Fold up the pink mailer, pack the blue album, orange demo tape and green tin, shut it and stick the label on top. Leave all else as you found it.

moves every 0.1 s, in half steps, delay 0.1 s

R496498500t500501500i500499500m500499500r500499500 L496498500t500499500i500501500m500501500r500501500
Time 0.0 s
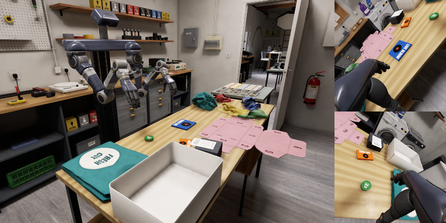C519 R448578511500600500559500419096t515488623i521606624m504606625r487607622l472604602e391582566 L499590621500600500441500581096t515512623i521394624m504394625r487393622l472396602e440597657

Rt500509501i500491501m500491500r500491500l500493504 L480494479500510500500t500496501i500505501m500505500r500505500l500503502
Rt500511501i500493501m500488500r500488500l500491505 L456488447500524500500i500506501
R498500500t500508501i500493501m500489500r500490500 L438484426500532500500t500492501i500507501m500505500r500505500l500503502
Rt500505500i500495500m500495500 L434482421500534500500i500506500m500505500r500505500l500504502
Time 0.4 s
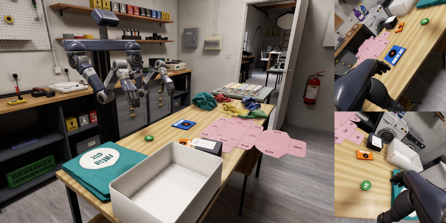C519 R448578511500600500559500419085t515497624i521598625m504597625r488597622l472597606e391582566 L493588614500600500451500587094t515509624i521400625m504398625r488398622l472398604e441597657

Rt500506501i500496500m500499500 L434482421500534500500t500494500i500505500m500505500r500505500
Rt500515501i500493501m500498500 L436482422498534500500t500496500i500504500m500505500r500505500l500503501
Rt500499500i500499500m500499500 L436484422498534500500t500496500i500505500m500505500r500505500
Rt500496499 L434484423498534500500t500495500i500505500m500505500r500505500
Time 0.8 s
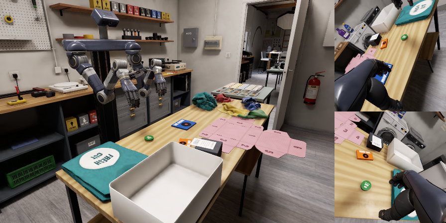C519 R449578511500600500559500419070t515507625i521591626m504593625r488594622l472595607e391582566 L479584596500600500475500597080t515501624i521407625m504404625r488404622l472403606e448596657

Rm500501500 L434482423500534500500t500495500i500504500m500505500r500505500l501506503
L436482422500534500500t500495500i500505500m500505500r500505500l501514504
Rt500499500i500501500 L436484422498534500500t500495500i500505500m500505500r500505500
L436484422498534500500t500495500i500505500m500505500r500505500l500508501
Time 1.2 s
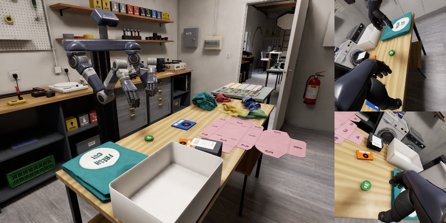C519 R449578511500600500559500419077t515501624i521593626m504593625r488594622l472595607e391582566 L465581579500600501501499600068t515495624i521413625m504410625r488410622l473412609e463591652

L452486443498524502500t500496500i500505500m500505500r500505500l500504500e549472458
L478492474498510502500t500496500i500505500m500505500r500505500l500503500
L496498496t500496500i500505500m500505500r500505500l500504500
Lt500496500i500505500m500505500r500505500l500504500
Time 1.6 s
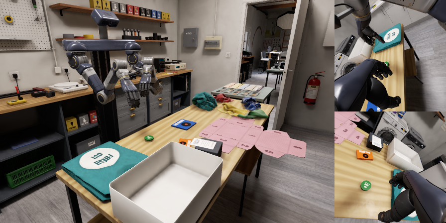C519 R448578511500600500559500419078t515500624i521593626m504593625r488594622l472595607e391582567 L457579569500600501516499599057t515490624i521419625m504417625r488416622l473419609e473586643

Lt500496500i500505500m500505500r500505500l500504500
Lt500496500i500505500m500505500r500505500l500504500
Lt500496500i500505500m500505500r500505500l500504500
R496498500 Lt500496500i500505500m500505500r500505500l500504500
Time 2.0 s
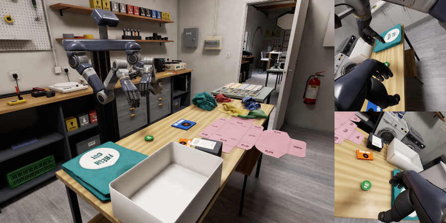C519 R448578511500600500559500419078t515500624i521593626m504593625r488594622l472595607e391582567 L457579569500600500516500599046t515485624i521425625m504423625r488423622l473424609e473586643

R494498500 Lt500496500i500505500m500505500r500505500l500504500
Lt500496500i500505500m500505500r500505500l500504500
Lt500495500i500505500m500505500r500505500l500504500
R498498500 Lt500495500i500505500m500505500r500505500l500505500
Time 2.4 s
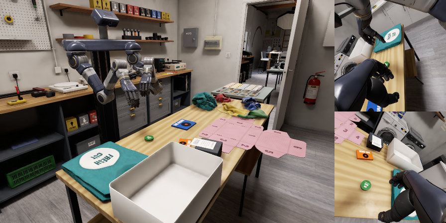C519 R448578511500600500559500419078t515500624i521593626m504593625r488594622l472595607e391582566 L457579570500600500516500599035t515481624i521431625m504429625r488429622l473429609e473586643

Lt500495500i500505500m500505500r500505500l500505500
R498498500 Lt500495500i500505500m500505500r500505500l500505500
R498494496498500498500 Lt500495500i500506500m500505500r500505500l500506500
R497486490498500494500e497498486 Lt500495500i500506500m500505500r500505500l500506500
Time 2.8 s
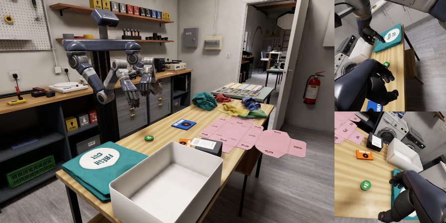C519 R448578510500600500559500419078t515500624i521593626m504593625r488594622l472595607e391582566 L457579569500600500516500599023t515475624i521438626m504435625r488435622l472435609e473586643

R497476484495500492500e494498474 Lt499495500i500506500m500505500r500505500l500506500
R497470480493500490500e492496469 Lt499495500i500506500m500505500r500505500l500506500
R494464476493498488500e489494463 Lt500495500i500506500m500505500r500505500l500506500
R492458473493498488500e485492455 Lt500495500i500506500m500505500r500505500l500505500
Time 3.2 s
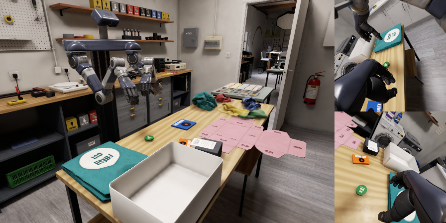C519 R448573506506600496559493419078t515500624i521593626m504593625r488594622l472595607e389581562 L457579569500600500516500599010t515469625i521445626m504441625r488441622l472443610e473586643

R490454471491498489500e480492447 Lt500495500m500505500r500505500
R486454469489498487500e474492444 Lt500495500m500505500r500505500
R482456469489496489500e466494442 Lt500494500m500504500r500504500
R478458472489494491500e460490441 Lt500494500
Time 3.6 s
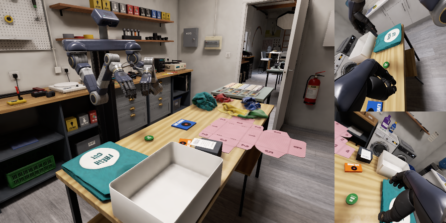C519 R446563499515598489559482421078t515500624i521593626m504593625r488594622l472595607e385580551 L457579569500600500516500599000t515463625i521450626m504447626r488447622l472447610e473586643

R474464476489494493500e451490439 Lt500496499
R470474480490494495500e441490440 Lt501487495i500507497m500504498
R467484484492492499500e436488445 Lt502480491i499512495m500506497
R463494487494492500500e430486449 Lt502484494i499509496m500504498
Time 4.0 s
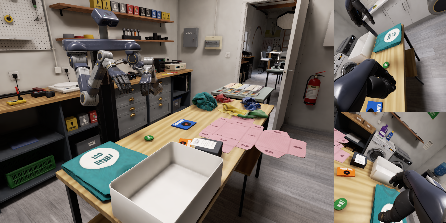C519 R441556494519596481562473426078t515500624i521593626m504594625r488594622l472595607e374578538 L457579569500600500516500599000t515458624i521449626m504450625r488449622l472447610e473586643

R459506491496492504500e427488455 Lt501495498i499504498m500501499
R456518497500494506500e423486462 Lt501499500i500502499m500499500
R454526501503494508500e421484468 Lt501499499m500501500
R452534503507494512500e422484474 Lm500501500
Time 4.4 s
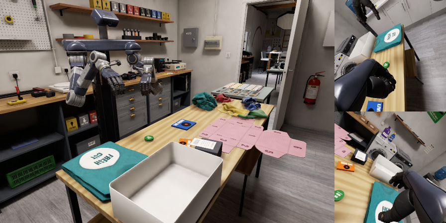C519 R432559492517597481567474430078t515500624i521593626m504594625r488594622l472595607e358575529 L457579569500600500516500599000t515458624i521448626m504450625r488449622l472447610e473586643

R450540506509494511500e424484481 Lt500498499
R448542508511496511500e427486489
R449544514511498511500e433488495
R453542515513500511500e440488498
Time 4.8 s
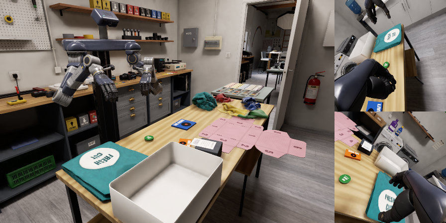C519 R421568494509599488571485431078t515500624i521593626m504594625r488594622l472595607e340572525 L457579569500600500516500599000t514459623i522449626m504450625r488449622l472447610e473586643

R457538515513500509500e448488500
R463534515511500509500e456490503
R469528512511500507500e466492502
R475520512508500505500e474492502
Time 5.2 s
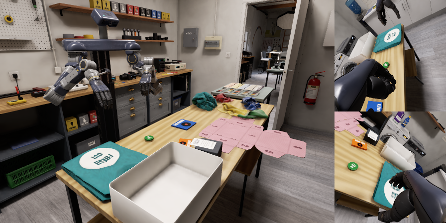C519 R412577498502600497572496430078t515500624i521593626m504594625r488594622l472595607e328570526 L457579569500600500516500599000t514459623i522449626m504450625r488449622l472447610e473586643

R483512509504500504500e484496501 Lt501497500i499503499
R492504505502500502500
hold
hold
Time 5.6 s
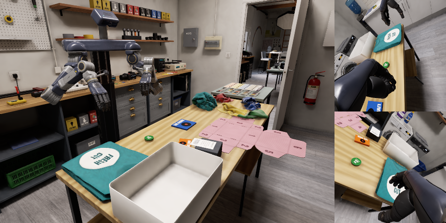C519 R409579499500600500572500430078t515500624i521593626m504594625r488594622l472595607e324569526 L457579569500600500516500599000t515458624i521449626m504450625r488449622l472447610e473586643

Lt501497499
hold
hold
hold
R500498504
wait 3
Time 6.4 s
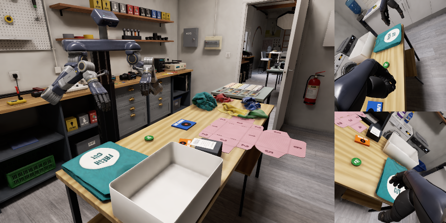C519 R409579499500600500572500430078t515500624i521593626m504594625r488594622l472595607e324569526 L457579569500600500516500599000t515458624i521449626m504450625r488449622l472447610e473586643

B500498501
B501492503
B503484506
B505475509
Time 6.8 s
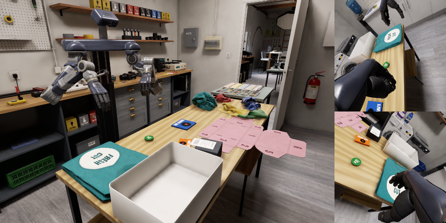C519 R409579499500600500572500431078t515500624i521593626m504594625r488594622l472595607e324569525 L456579569499600500515500599000t515458624i521449626m504450625r488449622l472447610e472586643

Li500503499 B506467512
B507460515
B508453518
B510447520
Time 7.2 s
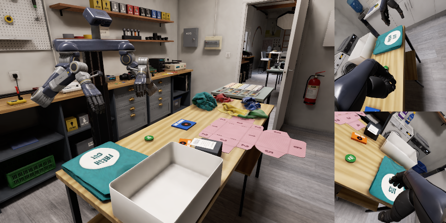C519 R403579488500600500575500434078t515500624i521593626m504594625r488594622l472595607e318569513 L447579560500600500511500599000t515458624i522448626m504450625r488449622l472447610e462586636

B511443522
B511439523
B512436524
B513434525
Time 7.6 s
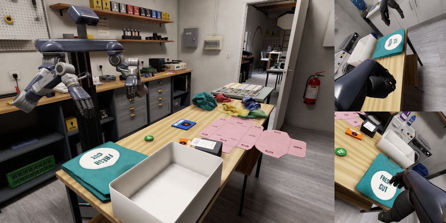C519 R395579471500600500579500439078t515500624i521593626m504594625r488594622l472595607e309569491 L434579546500600500504500600000t515458624i522448626m504450625r488449622l472447610e444586623

B513434526
B512434525
B512436524
B511438524
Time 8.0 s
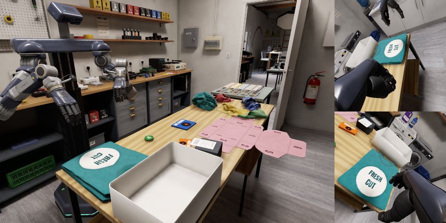C519 R387579450500600500584500445078t515500624i521593626m504594625r488594622l472595607e300569464 L420579528500600500496500600000t515458624i522448626m504450625r488449622l472447610e424586606

B511442523
B510447521
B509452518
B507458515
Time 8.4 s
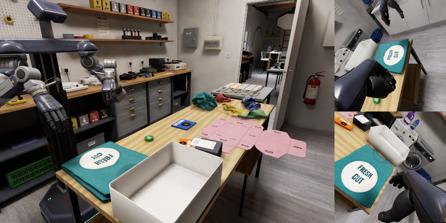C519 R381579433500600500587500451078t515500624i521593626m504594625r488594622l472595607e293569440 L409579513500600500490500599000t515458624i522448626m504450625r488449622l472447610e408586590

B506466513
B505474510
B503481507
B502490504
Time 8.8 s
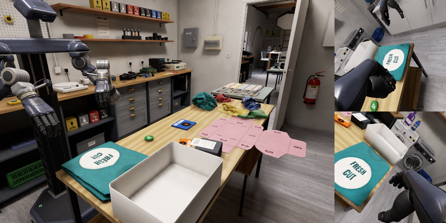C519 R379579422500600500589500454078t515500624i521593626m504594625r488594622l472595607e290569425 L404579504500600500486500599000t515458624i522448626m504450625r488449622l472447610e398586580

B501496502
B500497502
B500494505
B500489508
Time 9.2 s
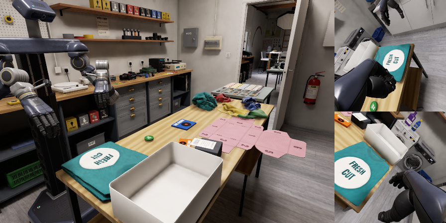C519 R379579422500600500589500455078t515500624i521593626m504594625r488594622l472595607e290569422 L404579503500600500485500599000t515458624i522448626m504450625r488449622l472447610e396586578

B500485511
B500481514
B500478517
B501474519
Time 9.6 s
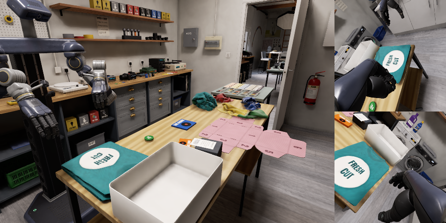C519 R379579418500600500591500458078t515500624i521593626m504594625r488594622l472595607e290569416 L400579501500600500482500598000t515458624i522448626m504450625r488449622l472447610e392586576

Li499504499 B501471522
B501468524
B501464527
Li500503499 B501461529
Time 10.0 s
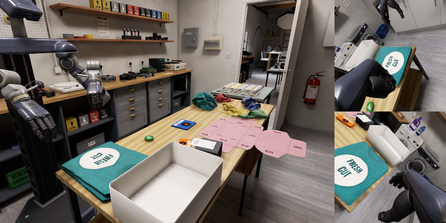C519 R380579413500600500594500465078t515500624i521593626m504594625r488594622l472595607e291569405 L395579496500600500475500597000t515458624i521449626m504450625r488449622l472447610e382586571

B501458532
B502455534
B502452536
B502449538
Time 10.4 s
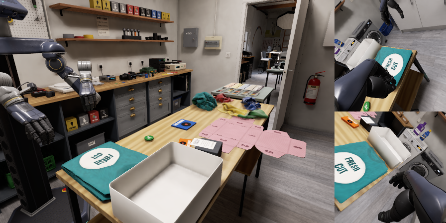C519 R381579405500600500597500474078t515500624i521593626m504594625r488594622l472595607e293569388 L388579489500600500465500594000t515458624i522449626m504450625r488449622l472447610e368586562

B502446540
B503444542
B503442544
B503439545
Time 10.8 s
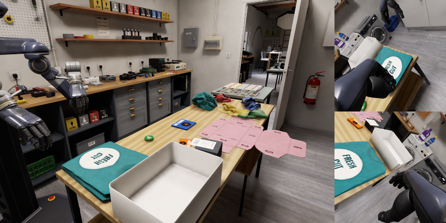C519 R384579394500600500599500487078t515500624i521593626m504594625r488594622l472595607e299569368 L380579479500600500454500589000t515458624i522449626m504450625r488449622l472447610e351586550

B503437547
B503436548
B503435550
B504433551
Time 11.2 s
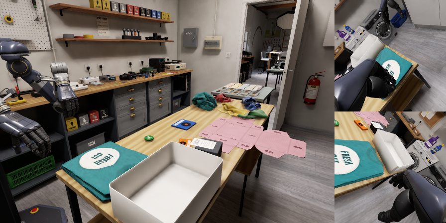C519 R389579383500600500600500501078t515500624i521593626m504594625r488594622l472595607e309569345 L373579466500600500441500581000t515458624i522449626m504450625r488449622l472447610e334586532

B504431552
B504430552
B504430553
B504429553
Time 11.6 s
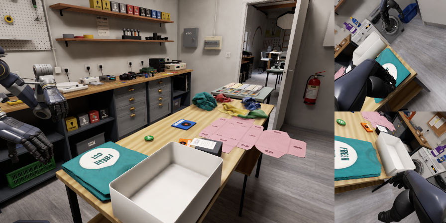C519 R397579372500600500598500517078t515500624i521593626m504594625r488594622l472595607e323569322 L367579451500600500429500570000t515458624i522449626m504450625r488449622l472447610e319586511

B504428554
B504428554
B504428554
B504428554
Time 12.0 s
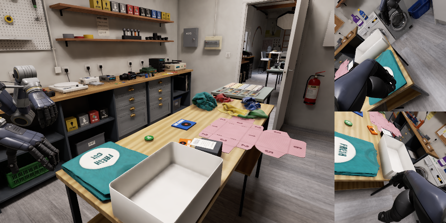C519 R406579361500600500594500533078t515500624i521593626m504594625r488594622l472595607e342569300 L364579435500600500418500558000t515458624i522449626m504450625r488449622l472447610e306586486

B504429554
B504429553
Lt500498499 B504430552
B504431552
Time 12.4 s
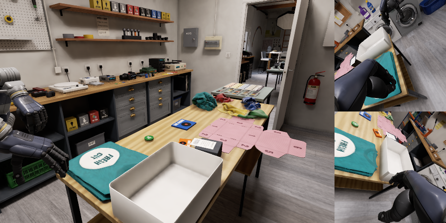C519 R417579353500600500587500548078t515500624i521593626m504594625r488594622l472595607e364569282 L364579419500600500410500543000t515458624i522449626m504450625r488449622l472447610e298586459

B504432551
B503433550
Lt501497499 B503435549
B503437548
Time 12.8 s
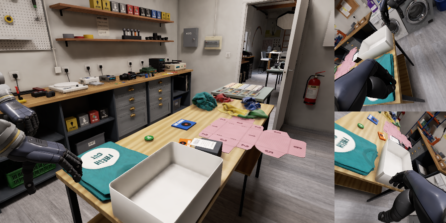C519 R429579346500600500579500562078t515500624i521593626m504594625r488594622l472595607e388569268 L366579403500600500404500529000t514459624i521449626m504451625r488449622l472447610e295586432

B503438547
B503440545
B503442543
B503445541
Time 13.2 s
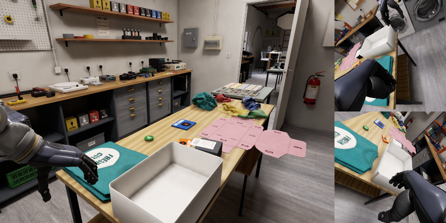C519 R440579342500600500569500572078t515500624i521593626m504594625r488594622l472595607e411569258 L369579390500600500401500515000t515459624i522449626m504451625r488449622l472447610e295586408

B502448540
B502450538
B502453536
B502456533
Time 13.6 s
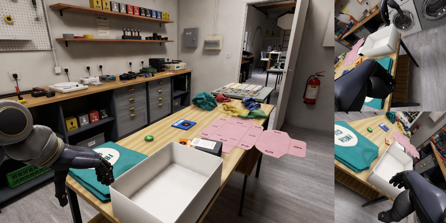C519 R450579340500600500560500580078t515500624i521593626m504594625r488594622l472595607e431569253 L374579379500600500400500503000t515459624i522449626m504451625r488449622l472447610e298586388

B501459530
B501462528
Lt501497499i499503499 B501465526
B501469524
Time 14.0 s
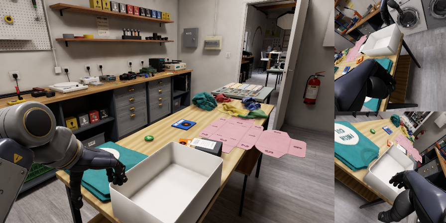C519 R458579339500600500552500585078t515500624i521593626m504594625r488594622l472595607e448569251 L379579371500600500400500494000t515459624i521449626m504451625r488449622l472447610e302586372

B501472521
B501476518
B500479516
B500483513
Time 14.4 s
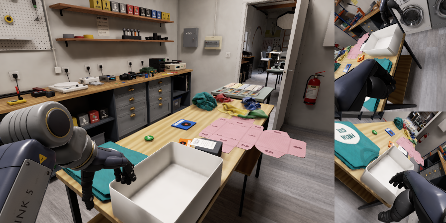C519 R463579339500600500547500588078t515500624i521593626m504594625r488594622l472595607e459569251 L382579366500600500401500488000t515459624i521449626m504451625r488449622l472447610e306586361

B500487510
B500491507
B500494504
hold
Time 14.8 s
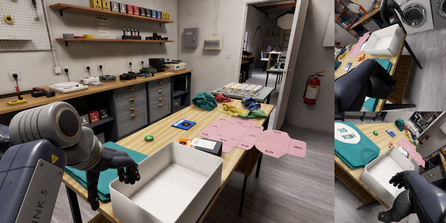C519 R465579339500600500545500590078t515500624i521593626m504594625r488594622l472595607e465569251 L384579363500600500401500485000t515459624i521449626m504451625r488449622l472447610e308586356

Li500502499 B500498502
B500495504
B500490507
B500486510
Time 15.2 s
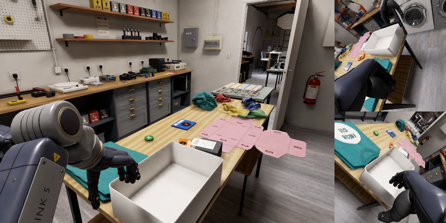C519 R465579340500600500544500590078t515500624i521593626m504594625r488594622l472595607e466569251 L384579363500600500401500484000t515459624i521449626m504451625r488449622l472447610e309586355

B500482513
B500479515
Li500503499 B501476518
B501472521
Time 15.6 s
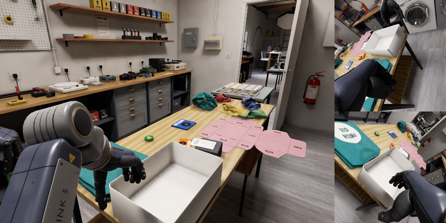C519 R469579339500600500540500592078t515500624i521593626m504594625r488594622l472595607e473569251 L387579359500600500402500480000t515459624i521449626m504451625r488449622l472447610e312586349

B501468523
B500465525
B501462528
B501459531
